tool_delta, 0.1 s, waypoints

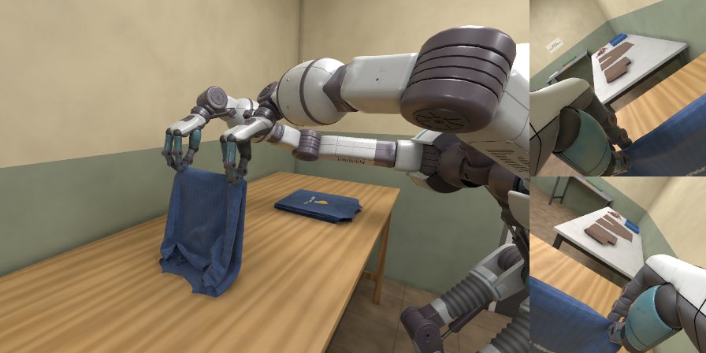R -253 163 778, -12 98 -17, -56 -20 -80, 0, tips 21 47 153, 30 66 155, 6 63 153. L -78 167 652, -12 98 -17, 57 21 80, 2, tips 21 -38 154, 34 -57 153, 5 -62 154. Base. Camera 454, 0 24 97, 100 0 0

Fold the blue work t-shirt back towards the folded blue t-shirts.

R501503483503500499500t503523491i499483492m501495497 L499495483499500500498t503470490i495512494m502507496 B500500500
